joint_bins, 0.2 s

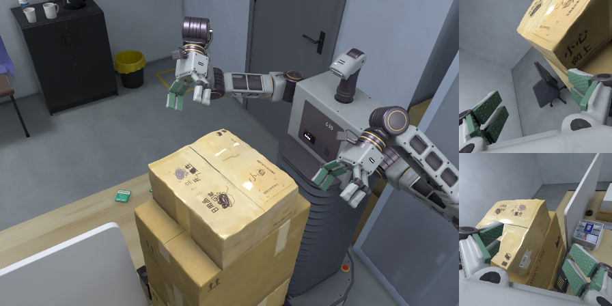R joints 97 20 -35 77 -102 94 47, 641 -42 788, 49 63 -60, 30 -77 -56, 112. L joints 150 80 -96 124 -97 94 15, 467 378 730, 82 15 -56, -17 -86 -48, 112. Torso joints 409. Camera 1049 777 1468, -41 -60 -68, -84 54 3

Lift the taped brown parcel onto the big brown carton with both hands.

127 129 128 129 128 128 128 255 128 128 128 128 128 128 129 255 128
